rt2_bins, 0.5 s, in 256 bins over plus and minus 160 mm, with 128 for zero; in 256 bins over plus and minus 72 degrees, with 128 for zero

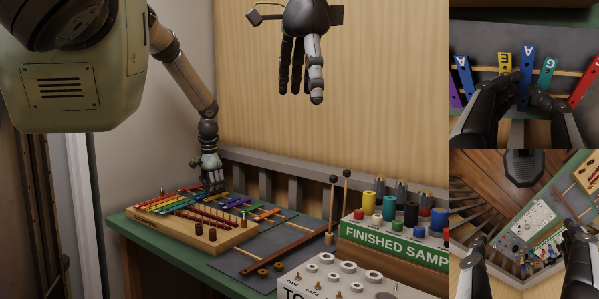R 410 -33 466, 0 0 -100, 0 100 0, 126, tips 0 -75 145, 23 74 147, 0 74 147, -23 74 147. L 244 732 31, 1 0 -100, -65 76 -1, 9, tips 0 12 145, 23 -11 146, 0 -14 146, -23 -12 147. Base. Camera 251 -706 531, 3 97 -24, 100 -4 -3

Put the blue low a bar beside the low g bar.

0 128 128 128 128 128 128 0 128 128 128 128 128 128 128 128 128 128 128 128 128 128 128 128 128 128 255 128 122 125 128 131 127 128 131 127 128 131 127 128 128 128
